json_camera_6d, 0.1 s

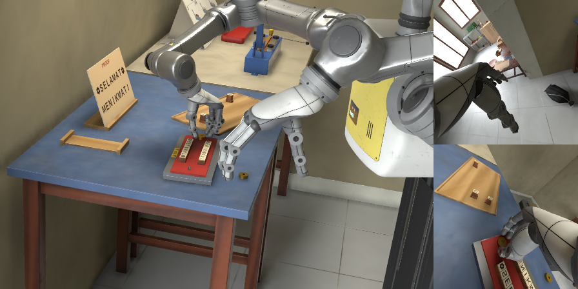R -40 -33 2004, -9 92 39, 82 -15 55, 29, tips 15 28 134, 26 74 135, 7 73 135, -11 43 71. L 76 36 1148, -8 91 40, 98 1 18, 104, tips 9 10 133, 25 -112 135, 6 -113 135, -11 -113 131. Base. Camera 815, 9 -91 -40
{"right": {"position": [-0.040, -0.033, 2.004], "rotation": [-0.560, -0.368, 0.743, 0.824, -0.152, 0.546], "gripper": 0.029, "thumb": [0.015, 0.028, 0.134], "index": [0.026, 0.074, 0.135], "middle": [0.007, 0.073, 0.135], "ring": [-0.011, 0.043, 0.071]}, "left": {"position": [0.076, 0.036, 1.148], "rotation": [-0.155, -0.406, 0.901, 0.984, 0.015, 0.176], "gripper": 0.104, "thumb": [0.009, 0.010, 0.133], "index": [0.025, -0.112, 0.135], "middle": [0.006, -0.113, 0.135], "ring": [-0.011, -0.113, 0.131]}, "base": [0.000, 0.000, 0.000]}

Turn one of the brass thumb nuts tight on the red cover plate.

{"right": {"position": [-0.040, -0.033, 2.003], "rotation": [-0.881, -0.256, 0.398, 0.465, -0.315, 0.827], "gripper": 0.029, "thumb": [0.015, 0.028, 0.134], "index": [0.025, 0.074, 0.135], "middle": [0.007, 0.073, 0.135], "ring": [-0.011, 0.043, 0.071]}, "left": {"position": [0.076, 0.036, 1.148], "rotation": [-0.154, -0.407, 0.900, 0.984, 0.015, 0.176], "gripper": 0.104, "thumb": [0.009, 0.010, 0.133], "index": [0.025, -0.112, 0.135], "middle": [0.006, -0.113, 0.135], "ring": [-0.011, -0.113, 0.131]}, "base": [0.000, 0.000, 0.000]}
